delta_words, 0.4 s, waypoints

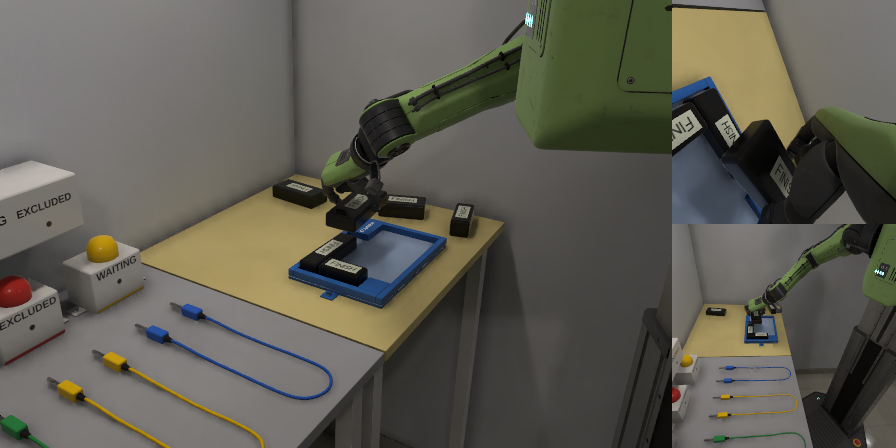R 38 434 1031, 30 82 48, -89 6 46, 36, tips 15 12 124, 15 80 126, 6 45 63, -10 43 56. Base. Camera 546, 0 42 91, 100 -1 0

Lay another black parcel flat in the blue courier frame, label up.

R right 66 up 11 near 44 tipnear 3 cw 4 tipright 1 close 15t499512499i501488499m500500500r500500500 B500500500
